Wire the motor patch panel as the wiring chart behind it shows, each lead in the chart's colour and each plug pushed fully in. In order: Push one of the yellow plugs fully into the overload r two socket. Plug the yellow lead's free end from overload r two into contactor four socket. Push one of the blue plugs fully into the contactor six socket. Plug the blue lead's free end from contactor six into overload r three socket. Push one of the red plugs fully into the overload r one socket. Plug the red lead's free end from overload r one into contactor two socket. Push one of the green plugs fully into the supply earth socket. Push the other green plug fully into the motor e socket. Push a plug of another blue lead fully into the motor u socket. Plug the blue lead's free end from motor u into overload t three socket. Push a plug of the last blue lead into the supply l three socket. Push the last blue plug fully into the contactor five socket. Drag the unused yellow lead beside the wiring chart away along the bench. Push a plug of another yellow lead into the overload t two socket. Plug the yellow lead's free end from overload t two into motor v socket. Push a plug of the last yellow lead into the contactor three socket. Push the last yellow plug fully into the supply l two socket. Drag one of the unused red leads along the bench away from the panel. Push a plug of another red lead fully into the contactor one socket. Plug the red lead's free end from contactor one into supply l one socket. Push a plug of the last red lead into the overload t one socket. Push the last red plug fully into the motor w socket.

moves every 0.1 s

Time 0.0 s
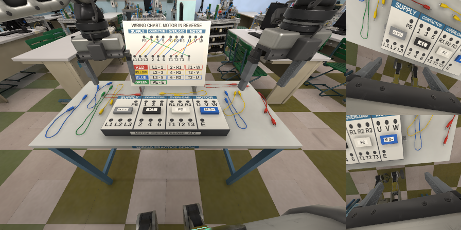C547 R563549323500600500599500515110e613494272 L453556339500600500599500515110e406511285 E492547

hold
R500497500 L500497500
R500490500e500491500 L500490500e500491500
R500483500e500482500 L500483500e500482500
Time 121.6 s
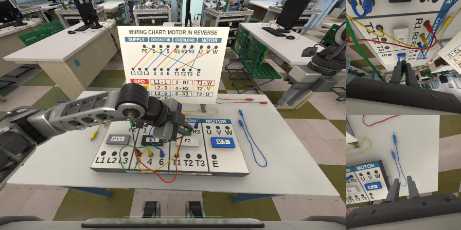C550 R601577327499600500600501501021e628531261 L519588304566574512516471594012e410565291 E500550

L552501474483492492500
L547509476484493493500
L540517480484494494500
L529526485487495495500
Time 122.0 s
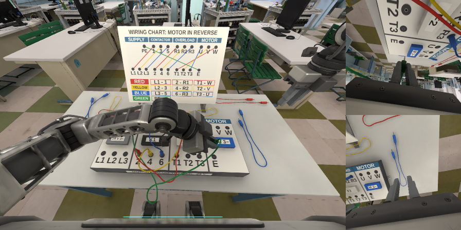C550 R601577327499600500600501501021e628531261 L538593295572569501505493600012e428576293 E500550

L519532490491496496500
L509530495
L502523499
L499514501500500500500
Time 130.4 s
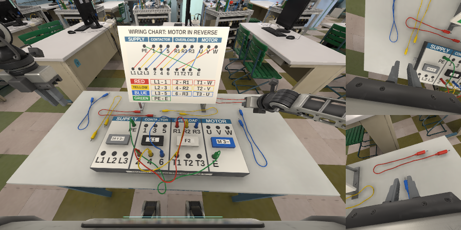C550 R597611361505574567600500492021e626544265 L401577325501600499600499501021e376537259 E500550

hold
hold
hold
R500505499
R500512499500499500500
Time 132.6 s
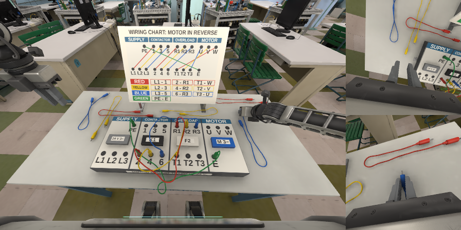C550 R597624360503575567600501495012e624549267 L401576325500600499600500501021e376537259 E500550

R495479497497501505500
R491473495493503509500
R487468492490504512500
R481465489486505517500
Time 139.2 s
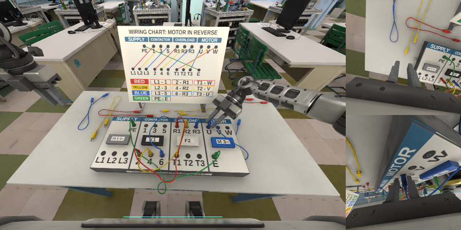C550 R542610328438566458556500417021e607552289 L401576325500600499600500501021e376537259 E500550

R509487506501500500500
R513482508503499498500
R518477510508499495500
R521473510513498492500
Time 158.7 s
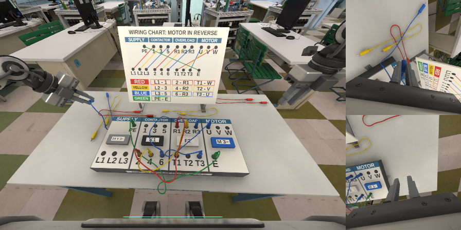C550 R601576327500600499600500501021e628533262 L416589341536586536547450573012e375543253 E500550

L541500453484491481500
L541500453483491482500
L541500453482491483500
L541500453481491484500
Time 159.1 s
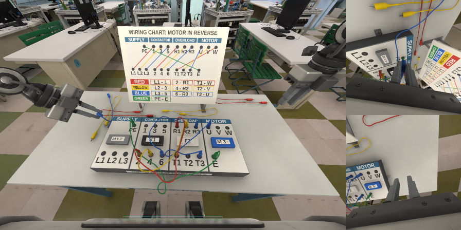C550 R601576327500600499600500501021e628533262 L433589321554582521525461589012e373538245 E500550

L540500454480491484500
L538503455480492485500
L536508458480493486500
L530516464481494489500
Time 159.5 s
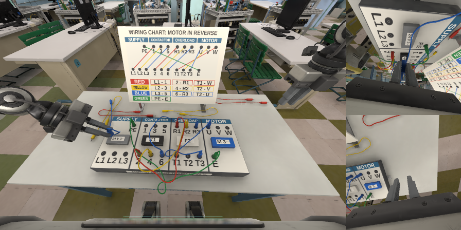C550 R601576327500600499600500501021e628533262 L449591303568573506508485599012e372536241 E500550

L524522472484495491500
L517526481489497493500
L510527488492498496500
L504523494
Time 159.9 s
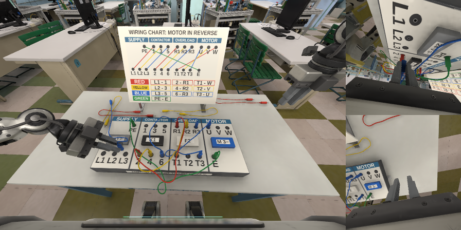C550 R601576327500600499600500501021e628533262 L456602295574567498502500600012e373540242 E500550

L501517498
L500510500500500500500
L500505500
hold
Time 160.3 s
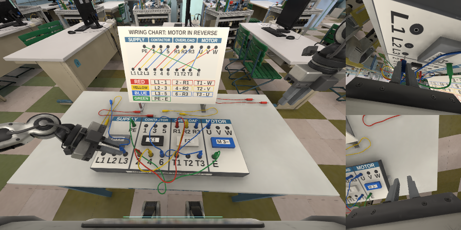C550 R601576327500600499600500501021e628533262 L456606295574567498502500600012e373542243 E500550

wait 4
L500501500
L499502500500500501500
L500504500
L500505500500500501500
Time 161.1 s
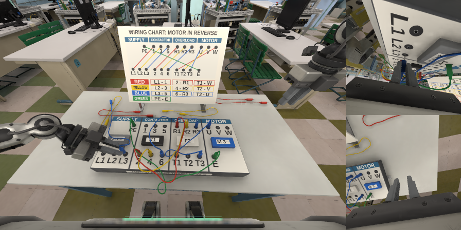C550 R601576327500600499600500501021e628533262 L456607295574567498502500600012e373543244 E500550

L500506500
L500505500
L500506501
L500507501
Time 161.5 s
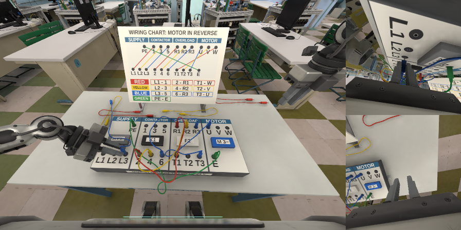C550 R601576327500600499600500501021e628533262 L456609295574568498502500600012e373544244 E500550

L500508501
L500509501
L500510501
L500511501
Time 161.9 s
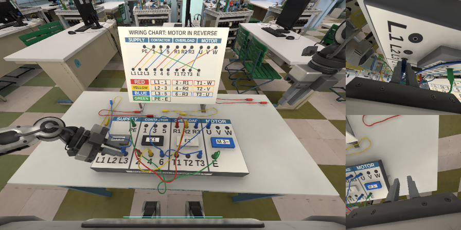C550 R601576327500600499600500501021e628533262 L455610295574567498503500600012e374544245 E500550

L500513501
L500515501
L500515501
L500516501
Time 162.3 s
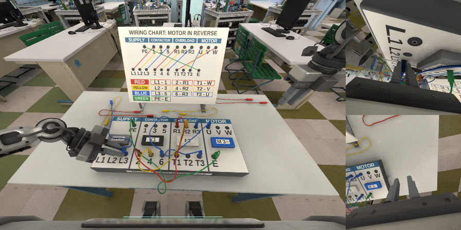C550 R601576327500600499600500501021e628533262 L455611295575566498503500600012e374545245 E500550

L500518501
L500501501500500501500
hold
hold
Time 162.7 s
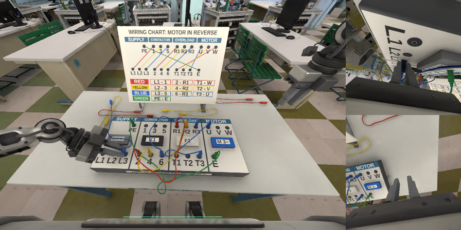C550 R601576327500600499600500501021e628533262 L455611295575566498503500600012e374545244 E500550

hold
hold
hold
L500500501500499503500
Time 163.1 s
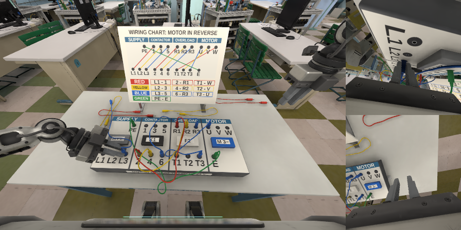C550 R601576327500600499600500501021e628533262 L456611295575566498503500600012e374545245 E500550

hold
hold
hold
L500499501501500500510
L500499501501500500509
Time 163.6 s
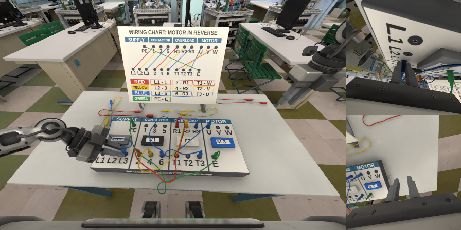C550 R601576327500600499600500501021e628533262 L456611295574568498502500600017e374545245 E500550

hold
hold
L499501499
hold
hold
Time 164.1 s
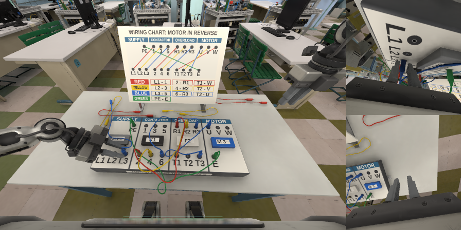C550 R601576327500600499600500501021e628533262 L455611295574568499502499600021e374545244 E500550

hold
L498497500
L495493500
L491487502499499501500
L487481504499497502500
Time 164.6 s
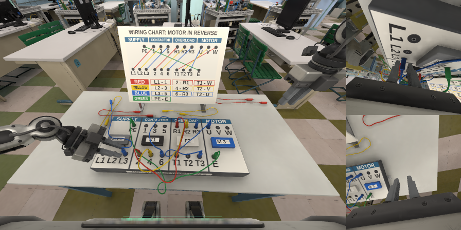C550 R601576327500600499600500501021e628533262 L453608295573568499502500600021e373542243 E500550

L484474509498493504500
L482469514496488506500
L482469523495481509500
L483472531494476510500
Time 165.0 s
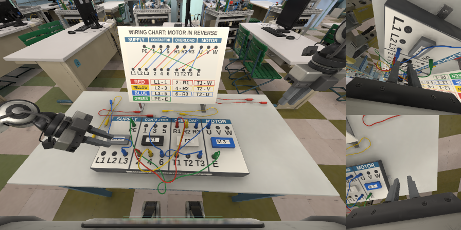C550 R601576327500600499600500501021e628533262 L446596301566575507484505599021e372534239 E500550

L482479538495473510500
L480487542495470510500
L478494546496469509500
L478498549498469508500
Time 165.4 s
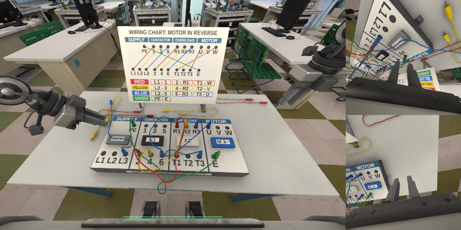C550 R601576327500600499600500501021e628533262 L437590319547584526444506583021e373538244 E500550

L477500550500468507500
L476501550501468506500
L476501549502468505500
L476501549504468504500
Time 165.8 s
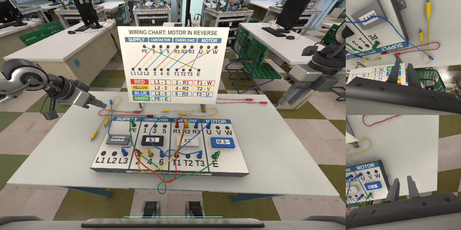C550 R601576327500600499600500501021e628533262 L427589340524587543413499549021e376546255 E500550

L477502548506468503500e513513528
L477505546507468502500
L478511543509469501500
L480519539510470500500
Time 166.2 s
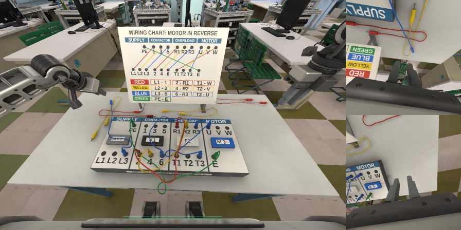C550 R601576327500600499600500501021e628533262 L418591357501584555401494510021e382553266 E500550

L483528533511471500500
L485534528512474499500
L489536521511479499500
L492535514508485500500
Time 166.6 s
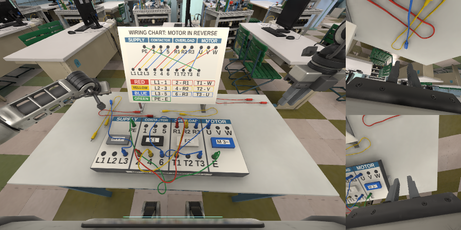C550 R601576327500600499600500501021e628533262 L410604372476573564406498466021e390563273 E500550

L496529507505491500500
L498521503503496500500
L499512501
L500506500
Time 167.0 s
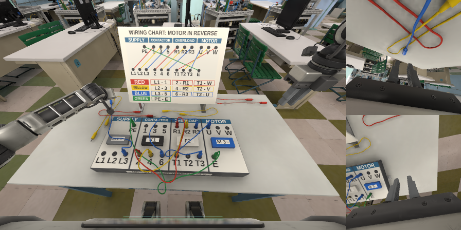C550 R601576327500600499600500501021e628533262 L409613374470570565409500458021e393568274 E500550

hold
hold
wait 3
L499504502
L498509506500499500500
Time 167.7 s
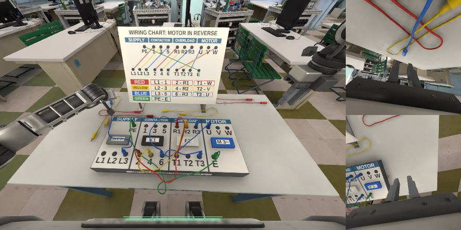C550 R601576327500600499600500501021e628533262 L409614374470570565409500459021e394568274 E500550

L496516510500498500500
L495520512500498500500
L495521510
L497518507
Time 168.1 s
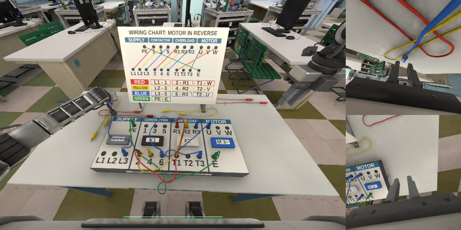C550 R601576327500600499600500501021e628533262 L407622379469570564410500457021e398571277 E500550

L498512504
L499507501
hold
hold
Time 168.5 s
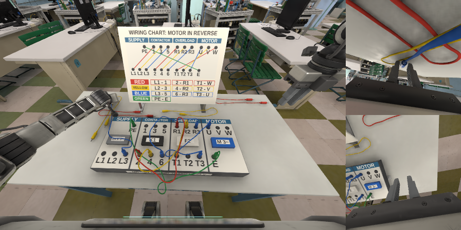C550 R601576327500600499600500501021e628533262 L406625380469570565410500457021e400572278 E500550

hold
L500500500500500500491
hold
hold
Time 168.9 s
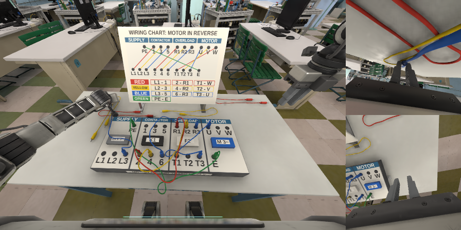C550 R601576327500600499600500501021e628533262 L406625380469570565410500457013e400572278 E500550

hold
hold
L499498501
L497497502
L495497502
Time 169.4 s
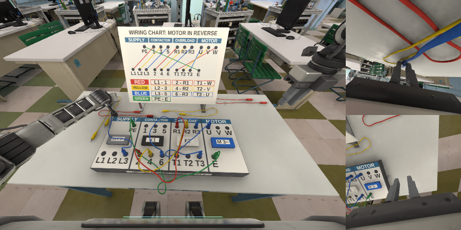C550 R601576327500600499600500501021e628533262 L406625380469570565410500457013e400572278 E500550

L495500502
L494503503
L496504503
L498503501
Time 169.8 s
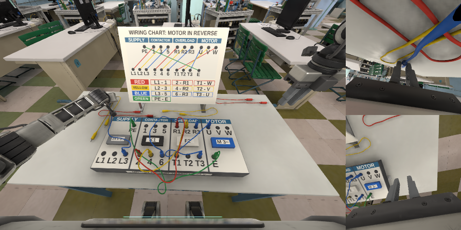C550 R601576327500600499600500501021e628533262 L403625381469570565410500457013e400572278 E500550

L500504500
L499505500
L499506500
hold
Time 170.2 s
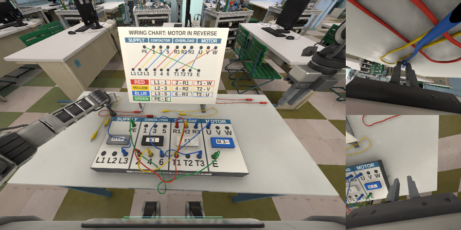C550 R601576327500600499600500501021e628533262 L403626381469569565410500457013e400572278 E500550

L499506500499499500493
L499506500499499500493
L499506500499500500493
hold
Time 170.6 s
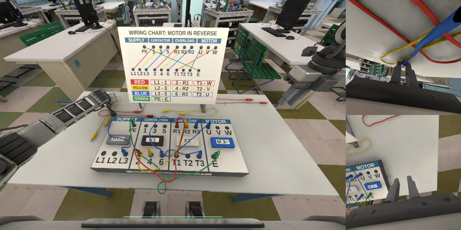C550 R601576327500600499600500501021e628533262 L403626381469569565410500457012e400572278 E500550

hold
hold
L499502499
L500496499
L502485498497499498500
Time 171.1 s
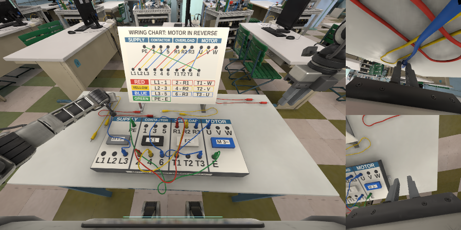C550 R601576327500600499600500501021e628533262 L404625381469570564410500456012e400572278 E500550

L507472496496499495500
L514463491493499491500
L521459486490499487500e490481504
L527457483486498484500e493479507
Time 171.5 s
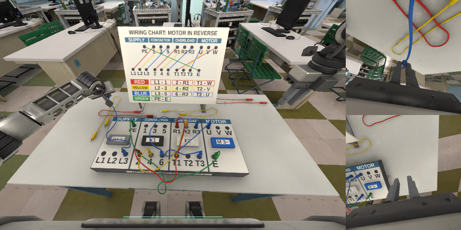C550 R601576327500600499600500501021e628533262 L409611377477579557411507455012e396566279 E500550

L532457480484497482500
L535460477483496481500
L538467475482496481500
L543477472481496482500
